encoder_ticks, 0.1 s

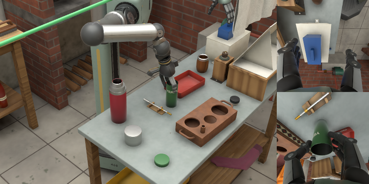R joints 24 107 -21 139 -65 11 11, 364 -371 118, 20 16 -97, -59 81 1, 55, tips 0 -39 145, 23 22 147, 0 33 147, -23 25 147. L joints 133 29 -115 98 -83 36 123, 526 169 262, 0 -1 -100, -87 50 -1, 126, tips 0 76 145, 23 -74 147, 0 -74 147, -23 -74 147. Torso joints 624. Base. Camera 623 -1829 1171, -22 77 -60, 96 28 0
2322,3267,1811,3634,1303,2175,2172,55,0,-39,145,23,22,147,0,33,147,-23,25,147,3561,2377,738,3159,1108,2458,3448,126,0,76,145,23,-74,147,0,-74,147,-23,-74,147,624,0,0,2048

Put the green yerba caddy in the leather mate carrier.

2322,3267,1811,3634,1303,2175,2172,36,0,-15,140,23,11,143,0,21,144,-23,10,143,3561,2377,738,3159,1108,2458,3448,126,0,76,145,23,-74,147,0,-74,147,-23,-74,147,624,0,0,2048
